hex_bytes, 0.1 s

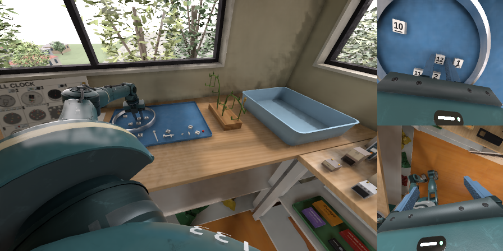R 447 85 -81, 0 100 0, 71 0 -71, 110. L -316 467 678, -4 98 19, 98 0 21, 26. Base. Head 45 38. Camera 489, 0 62 79, 100 0 0

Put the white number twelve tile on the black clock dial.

800800800800800800000800800800800800800EA2800800800800800
